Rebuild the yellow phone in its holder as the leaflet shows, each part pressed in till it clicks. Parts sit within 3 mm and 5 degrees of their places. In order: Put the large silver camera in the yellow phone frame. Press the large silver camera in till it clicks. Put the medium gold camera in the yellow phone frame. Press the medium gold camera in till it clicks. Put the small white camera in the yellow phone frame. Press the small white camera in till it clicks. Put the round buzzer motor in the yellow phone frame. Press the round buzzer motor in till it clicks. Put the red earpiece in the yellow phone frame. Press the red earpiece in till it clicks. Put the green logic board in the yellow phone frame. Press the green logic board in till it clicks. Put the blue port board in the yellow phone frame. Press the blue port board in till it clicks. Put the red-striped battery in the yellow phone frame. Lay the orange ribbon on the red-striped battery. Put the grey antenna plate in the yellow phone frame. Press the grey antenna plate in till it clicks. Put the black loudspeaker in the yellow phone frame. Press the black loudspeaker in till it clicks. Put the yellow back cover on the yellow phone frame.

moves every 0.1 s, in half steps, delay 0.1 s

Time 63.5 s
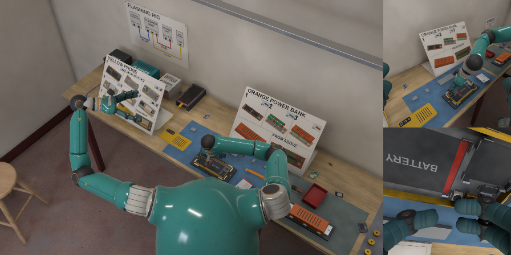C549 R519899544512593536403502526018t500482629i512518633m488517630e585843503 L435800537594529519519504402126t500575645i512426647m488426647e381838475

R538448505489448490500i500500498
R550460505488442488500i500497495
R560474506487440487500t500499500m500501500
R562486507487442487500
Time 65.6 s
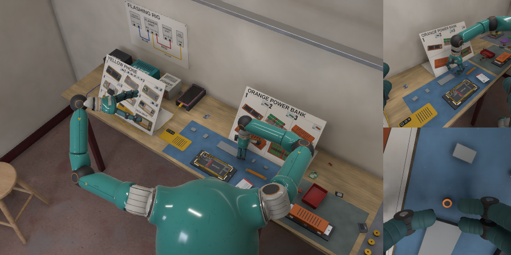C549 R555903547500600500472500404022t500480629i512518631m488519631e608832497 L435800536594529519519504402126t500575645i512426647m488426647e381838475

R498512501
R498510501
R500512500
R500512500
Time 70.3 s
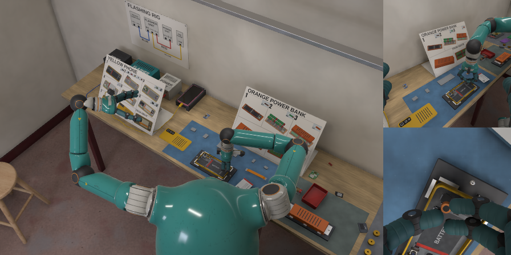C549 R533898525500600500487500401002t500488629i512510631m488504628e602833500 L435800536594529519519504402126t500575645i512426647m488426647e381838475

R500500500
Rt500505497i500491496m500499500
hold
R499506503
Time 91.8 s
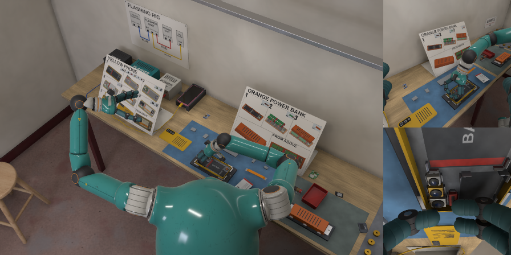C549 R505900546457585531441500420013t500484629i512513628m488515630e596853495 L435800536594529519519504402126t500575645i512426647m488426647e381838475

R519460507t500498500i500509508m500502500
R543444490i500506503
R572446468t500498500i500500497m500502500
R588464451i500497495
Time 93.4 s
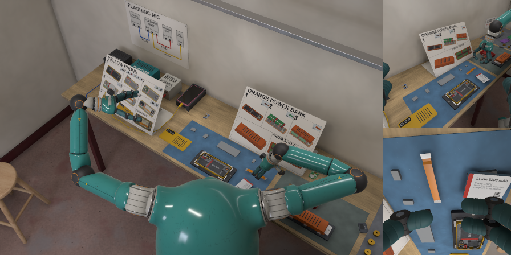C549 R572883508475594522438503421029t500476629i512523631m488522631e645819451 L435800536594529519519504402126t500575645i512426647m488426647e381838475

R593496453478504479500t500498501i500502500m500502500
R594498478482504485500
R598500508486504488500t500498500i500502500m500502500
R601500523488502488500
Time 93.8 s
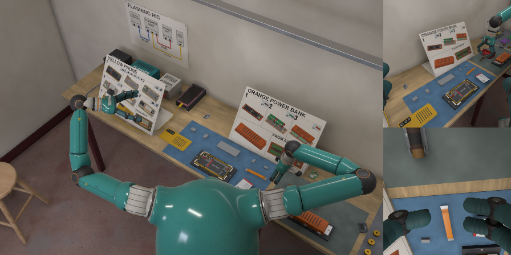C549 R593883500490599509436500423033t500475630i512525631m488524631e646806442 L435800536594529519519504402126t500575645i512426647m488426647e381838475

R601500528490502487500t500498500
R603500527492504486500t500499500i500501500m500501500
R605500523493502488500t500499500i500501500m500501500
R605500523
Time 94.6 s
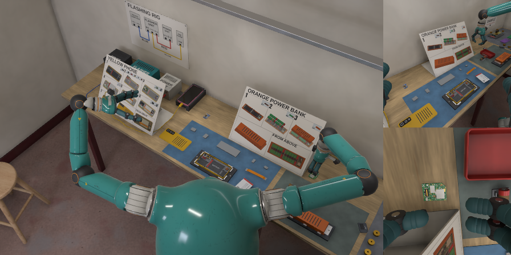C549 R643883511500600500435500424038t500472629i512527631m488527631e647804439 L435800536594529519519504402126t500575645i512426647m488426647e381838475

R607500498t500499500i500501500m500501500
R606500489
R605502481t500498500i500502500m500502500
R603504473m500501500
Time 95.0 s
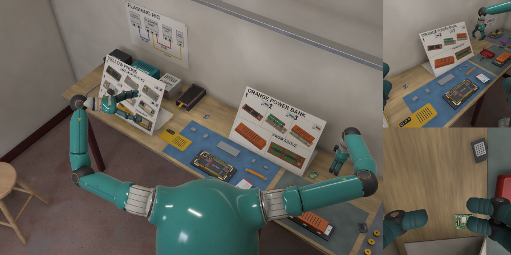C549 R666883508500600500435500424040t500471629i512528631m488528631e647806439 L435800536594529519519504402126t500575645i512426647m488426647e381838475

R598504464i500502500m500502500
R585506448
R561510439t500498501i500502500m500502500
R508518460
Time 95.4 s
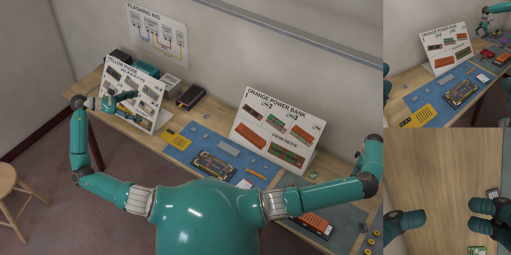C549 R683884500501600500435501424043t500470629i512530631m488530631e647807438 L435800536594529519519504402126t500575645i512426647m488426647e381838475

R455526492500502500500t500498500m500502500
R426528524i500501500
R414526547
R409522555e501522525 Le500500500
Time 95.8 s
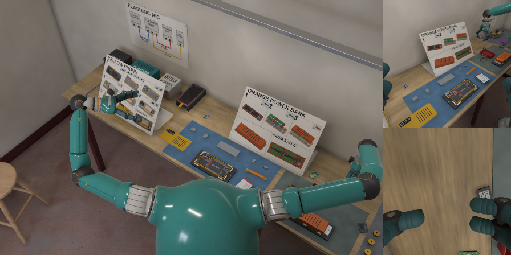C549 R671890501501600500434501425047t500468629i512531631m488531631e647805436 L435800536594529519519504402126t500575645i512426647m488426647e381838475

R407520552e499522526
R406520538e499518522
R410520522e499516514
R424516509
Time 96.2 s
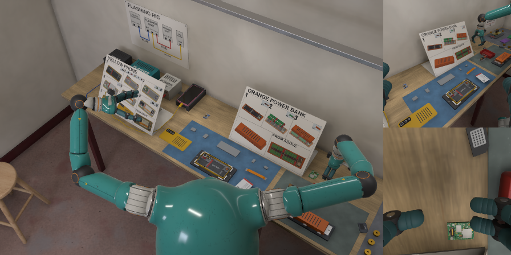C549 R653894509501600500434500425047t500467629i512531631m488532631e647809440 L435800537594529519519504402126t500575645i512426647m488426647e381838475

R438512505
R452514517500498500500
R469512533
R483508527
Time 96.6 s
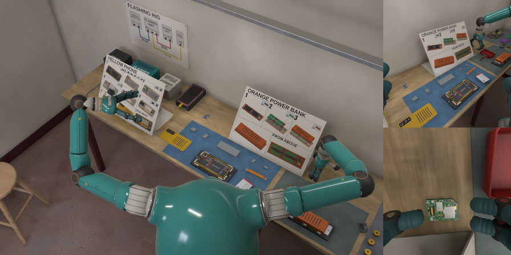C549 R640897514501600500435501424047t500467629i512531631m488532631e647814444 L435800536594529519519504402126t500575645i512426647m488426647e381838475

hold
hold
hold
R501514502
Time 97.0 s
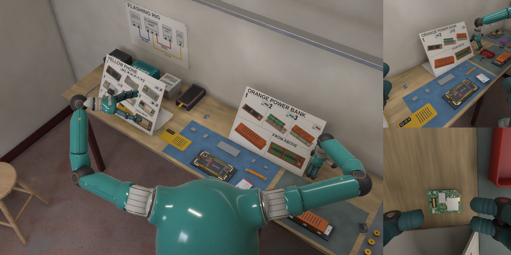C549 R639898515501600500435501424047t500467629i512531631m488532631e646815445 L435800536594529519519504402126t500575645i512426647m488426647e381838475

R500526504499502503500
R500528504
R501524502
R500516500
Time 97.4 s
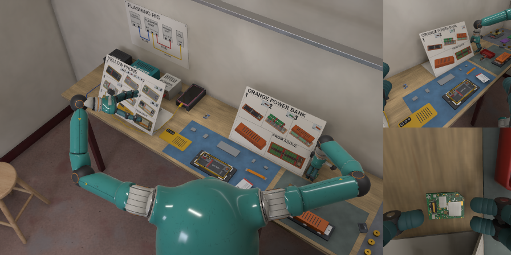C549 R639903516499600500434500425047t500467629i512531631m488532631e646819447 L435800536594529519519504402126t500575645i512426647m488426647e381838475

hold
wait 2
R498504501
R498508501
R498510501
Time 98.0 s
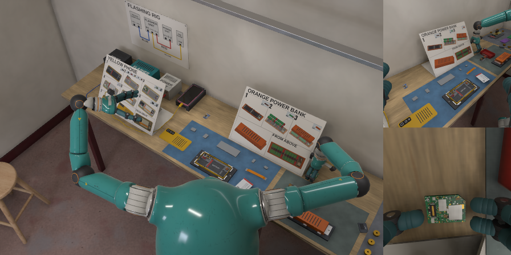C549 R639904516500600500434500425047t500467629i512531631m488532631e646819447 L435800536594529519519504402126t500575645i512426647m488426647e381838475

R500510500
R500510500
R500508500
hold
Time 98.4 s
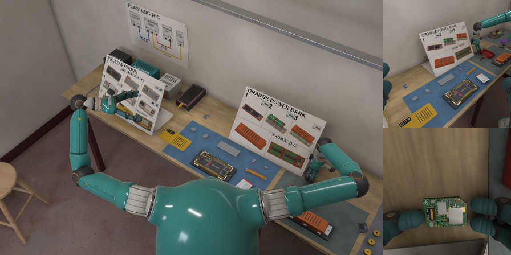C549 R639906516500600500434500425047t500467629i512531631m488532631e646821447 L435800536594529519519504402126t500575645i512426647m488426647e381838475

R500500500
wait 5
R501500502501498497500
Rt500503500i500496500m500496500
R500500500t500504500i500495500m500495500
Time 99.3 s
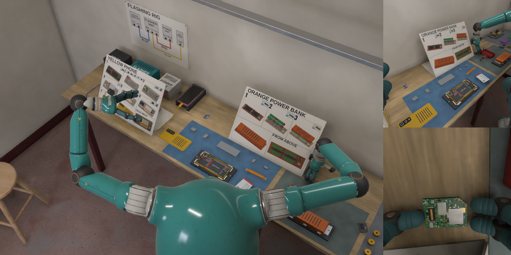C549 R639907516500600500435500424047t500467629i512531631m488532631e646821447 L435800536594529519519504402126t500575645i512426647m488426647e381838475

Rt500505500i500495500m500495500
Rt500505500i500495500m500495500
Rt500501500i500499500m500499500
Rt500503499i500498499m500498499
Rt500504498i500498499m500498499
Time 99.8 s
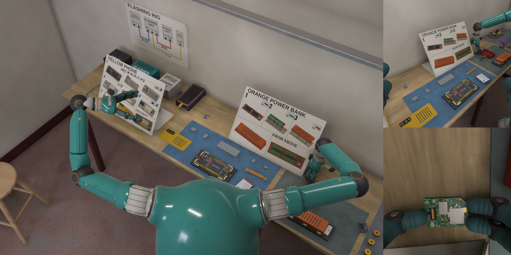C549 R639906516501600500435501424039t500471630i512527631m488527631e646820447 L435800536594529519519504402126t500575645i512426647m488426647e381838475

Ri500497499m500497499
hold
hold
hold
R500500500501502502500
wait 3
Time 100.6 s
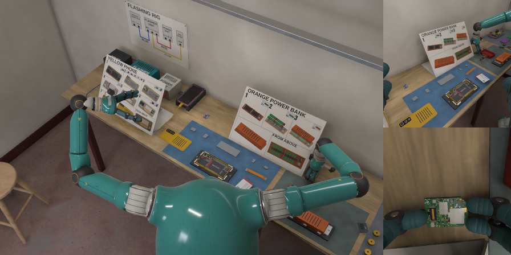C549 R639906516500600500434500425039t500471630i512527631m488527630e646820447 L435800536594529519519504402126t500575645i512426647m488426647e381838475

R500500500497500499500
hold
hold
hold
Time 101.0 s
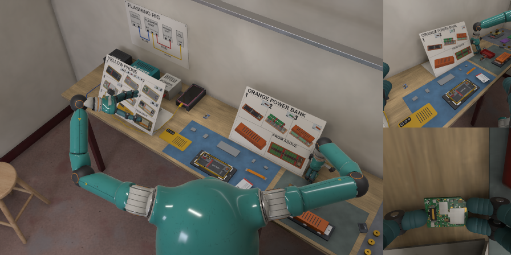C549 R639906516500600499434499425039t500471630i512527631m488527630e646821447 L435800536594529519519504402126t500575645i512426647m488426647e381838475

R502500499502498499500
R502502499503498501500t500505498i500495498m500496499
R500502500
hold
hold
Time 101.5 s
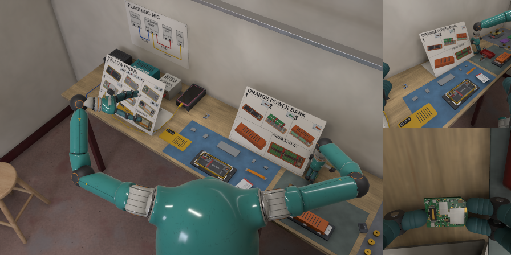C549 R639906516500600500435500424039t500471630i512527631m488527630e646820447 L435800536594529519519504402126t500575645i512426647m488426647e381838475

R498476497500504500500t500506497
R495450491501508497500
R486438485504514488500
R475442478506518480500
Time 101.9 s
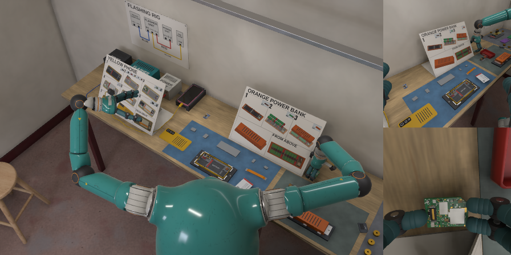C549 R637898514504600502430504428039t500471629i512527631m488527631e647814444 L435800536594529519519504402126t500575645i512426647m488426647e381838475

R462450476510520475500
R450458479514520473500
R439466484516520481500
R429472487516522492500
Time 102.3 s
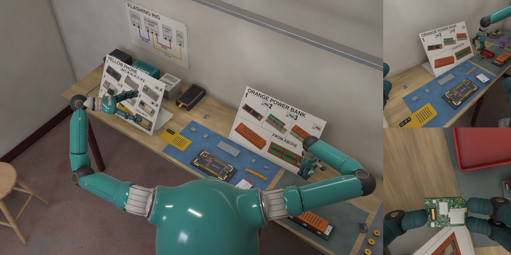C549 R629889510521597508424522439039t500471629i512527631m488527631e647808441 L435800536594529519519504402126t500575645i512426647m488426647e381838475

R416478493516524504500
R405484502518524510500
R400488509518524515500
R401490514519526519500
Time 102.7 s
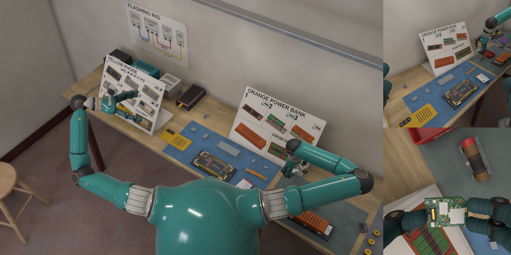C549 R607884510520596519413526459039t500471629i512527631m488527631e646813446 L435800536594529519519504402126t500575645i512426647m488426647e381838475

R402494515518526522500
R402496520516524523500
R403498521515524524500
R402500524513524525500
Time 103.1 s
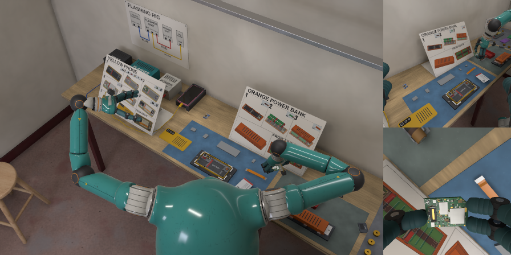C549 R588883513510596527404516477039t500471629i512527631m488527631e644821454 L435800536594529519519504402126t500575645i512426647m488426647e381838475

R403502526512524523500
R404502528512526521500e455554565
R404502528512526521500e448554564
R404502528512524523500
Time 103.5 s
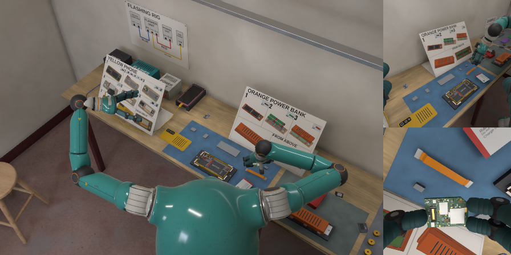C549 R563883520499593537400499500039t500471629i512527631m488527631e632837471 L435800536594529519519504402126t500575645i512426647m488426647e381838475

R403506526507524524500
R404506528505524523500
R404508530499522522500
R404510530494522520500
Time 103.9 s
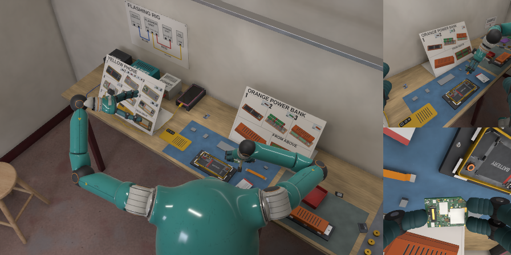C549 R542885527490591540403482518039t500471629i512527631m488527631e617848483 L435800536594529519519504402126t500575645i512426647m488426647e381838475

R403512529484524517500
R404514528477526512500
R404518530470526504500
R407524528466526497500
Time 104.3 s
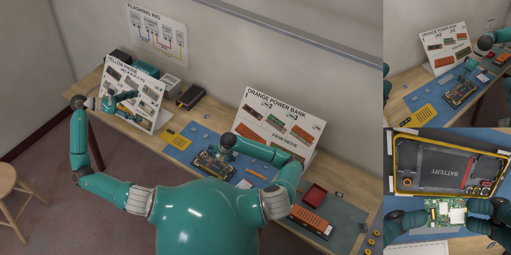C549 R523888532488595529410478537039t500471629i512527631m488527631e601853492 L435800536594529519519504402126t500575645i512426647m488426647e381838475

R419528521464524491500e385484542
R437534515465520489500e401468534
R458538512475516490500e430478519
R475538506487512494500e455496504
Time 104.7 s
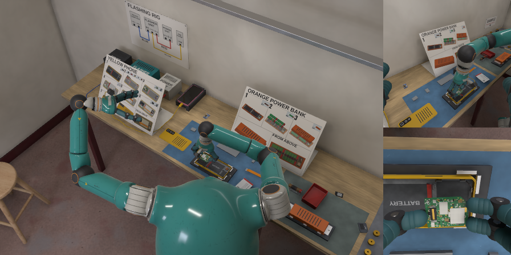C549 R506896537499600502418498557039t500471629i512527631m488527631e572848502 L435800536594529519519504402126t500575645i512426647m488426647e381838475

R491526501495506499500
R498506501500502500500
hold
hold
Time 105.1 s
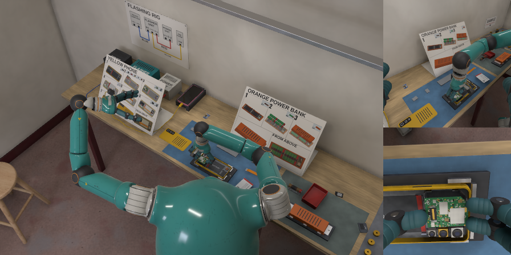C549 R505899537500600500419500559039t500471629i512527631m488527631e569849502 L435800536594529519519504402126t500575645i512426647m488426647e381838475

hold
R502504499500502500500
R502510499
R502512499500502500500
R499510498
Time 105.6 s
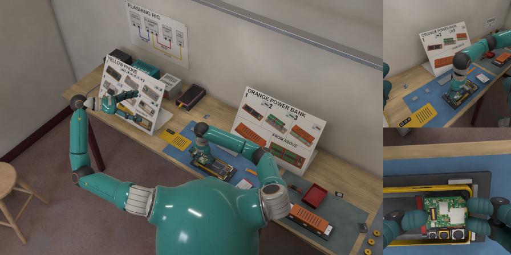C549 R505900536500600500420500560039t500471629i512527631m488527631e570849502 L435800536594529519519504402126t500575645i512426647m488426647e381838475

R499508498
R500510500
R500500500
hold
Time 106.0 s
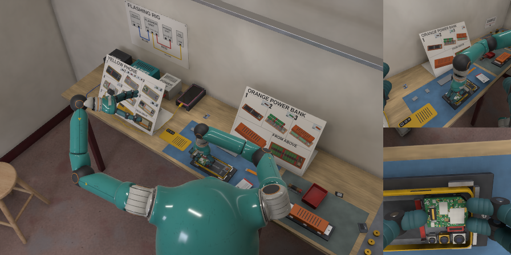C549 R505901536500600500420500560039t500471629i512527630m488527630e570850501 L435800536594529519519504402126t500575645i512426647m488426647e381838475

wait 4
Rt500504499i500496499m500497499
Rt500501500i500499500m500499500
Rt500499500i500501500m500501500
Rt500497500i500503500m500503500
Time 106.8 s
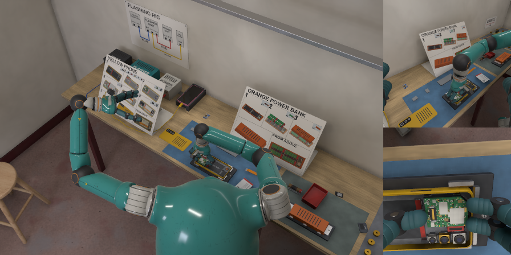C549 R505901536500600500420500560039t500471629i512527630m488527631e570850501 L435800536594529519519504402126t500575645i512426647m488426647e381838475

hold
hold
Ri500502500
hold
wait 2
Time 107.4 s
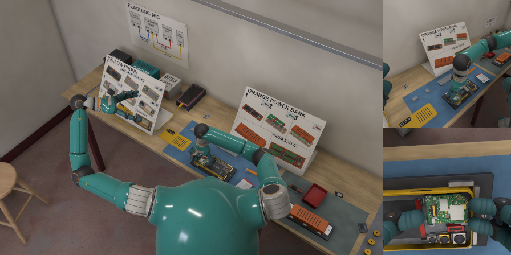C549 R505901536500600500420500560045t500468629i512530630m488530630e570850501 L435800536594529519519504402126t500575645i512426647m488426647e381838475

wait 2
R499492498499506503500
R498486497498516508500
R499488494493528516500m500501500
R498494492490538522500
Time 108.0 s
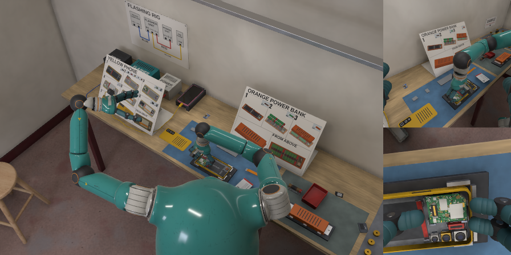C549 R504899535494600498428497570045t500468629i512531630m488530631e572852501 L435800536594529519519504402126t500575645i512426647m488426647e381838475

R497496490490542525500
R497496490488544523500
R497496490488544523500
R495496489490544525500t500501500
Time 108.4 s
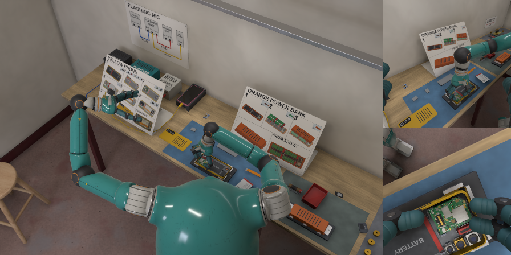C549 R503898534477597495452493588046t500468629i512531630m488530630e576857497 L435800536594529519519504402126t500575645i512426647m488426647e381838475

R495496489490544525500
R495496489490544525500
R495498489491544524500
R495500489490540522500
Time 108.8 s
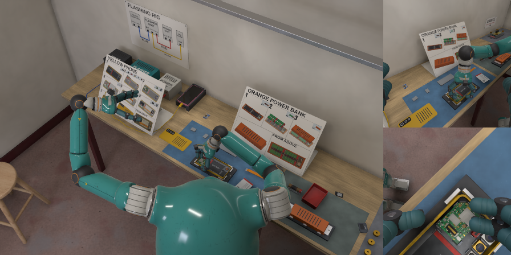C549 R502897531458591499486495599045t500469629i512531630m488530630e582866490 L435800536594529519519504402126t500575645i512426647m488426647e381838475

R497502490492530517500
R497508495496520512500
R498514497497510507500
R499518498
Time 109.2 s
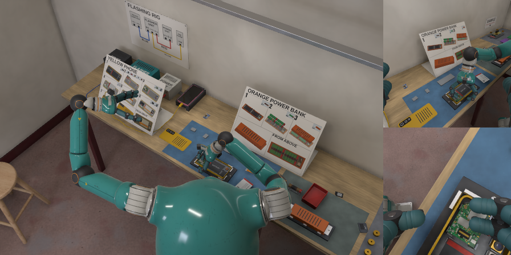C549 R501898530448585504507499600045t500469629i512531630m488530630e584873483 L435800536594529519519504402126t500575645i512426647m488426647e381838475

R500518500
R500516500
R500518500
R502520499m500501502
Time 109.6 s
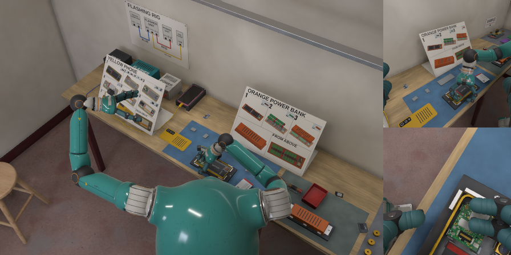C549 R501901530447585505508499600044t500469629i512531630m488529628e584875481 L435800536594529519519504402126t500575645i512426647m488426647e381838475

R502520496
Rm500503504
Rm500503505
Rm500503506
hold
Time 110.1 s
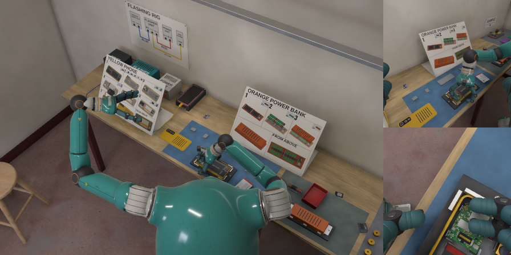C549 R501901530447585505507498600044t500469629i512531630m488529627e584875481 L435800536594529519519504402126t500575645i512426647m488426647e381838475

Rm500504506
R503512498497500499500t500501500m500503505
R507490496504500495500i500499500m500501505
R512466497511500491500i500500501m500502503
R522448498527500486500t500503499i500498500m500498499
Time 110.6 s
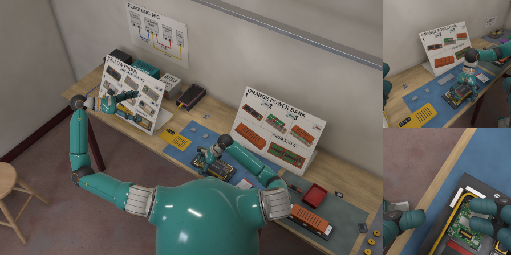C549 R502898530451587509507493600044t500469629i512530630m488531632e586874482 L435800537594529519519504402126t500575645i512426647m488426647e381838475

R539446495541498480500t500505499i500497500m500496498
R560458491543496474500t500502500m500499499
R577468493539494472500i500499500m500499500
R587480494530492472500t500501500i500498500m500498500
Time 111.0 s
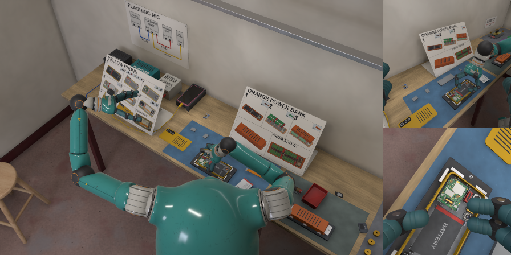C549 R513889529464587533502466594039t500473629i512528630m488528630e593870483 L435800536594529519519504402126t500575645i512426647m488426647e381838475

R591488492519490474500t500503500i500495500m500495500
R592494493512488474500t500499500i500499500m500499500
R593496495507488473500t500501500i500499500m500499500e568460482
R590500494507490473500t500501500i500497500m500497500e565458479
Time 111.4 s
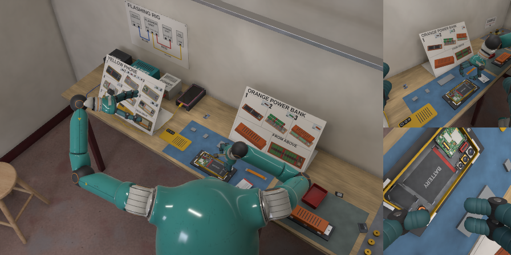C549 R536886527481588544484453587035t500473629i512526630m488526630e612862478 L435800536594529519519504402126t500575645i512426647m488426647e381838475

R586502495509490473500t500501500i500499500m500499500
R570508495508492479500t500502499i500497499m500497499
R551508495508494486500t500499500i500499500m500499500
R527506498t500502500i500498500m500498500
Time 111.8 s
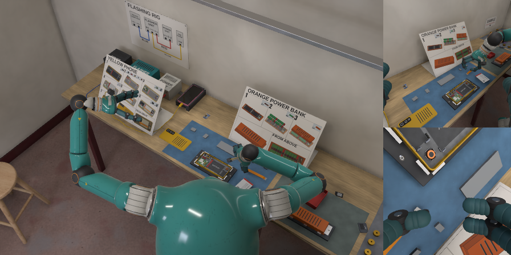C549 R550887526491587548472451583032t500475629i512523630m488524630e621857473 L435800536594529519519504402126t500575645i512426647m488426647e381838475

R507502500501500497500t500502501i500499501
Rt500502500i500499500
Rt500501500
hold
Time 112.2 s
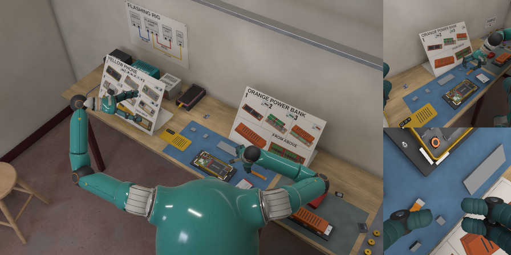C549 R552887526493587549470451582029t500476629i512522631m488522630e623856471 L435800536594529519519504402126t500575645i512426647m488426647e381838475

B502502501
B505507502
B509512504
B512516505
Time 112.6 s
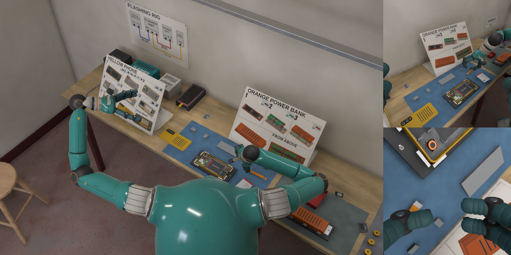C549 R551887528492587549470451582028t500477629i512522630m488522630e622856472 L434799537594529520519505402126t500575645i512426647m488426647e380838476

B516520507
B519524508
B521527509
B523530510
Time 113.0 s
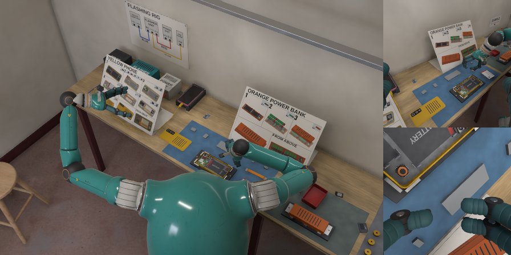C549 R539887537491587549468451581028t500477629i512522630m488522630e613856482 L422800544593529522521504402126t500575645i512426647m488426647e371838480

B525533511
B527535512
B528536512
B528537512
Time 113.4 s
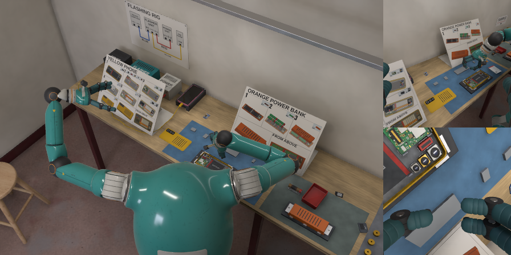C549 R518887552489587548465451580028t500477629i512522630m488522630e592856501 L400800554592529525525504403126t500575645i512426647m488426647e351838489

B528537512
B528537513
B527536512
B526534511
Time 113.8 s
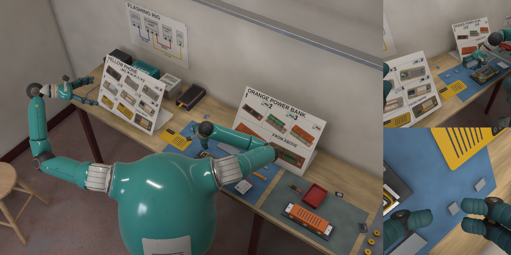C549 R500887563488587548462451578028t500477629i512522630m488522630e578856514 L382800562591529528528504404126t500575645i512426647m488426647e337838494

B524531511
B522528510
B519525508
B516522507
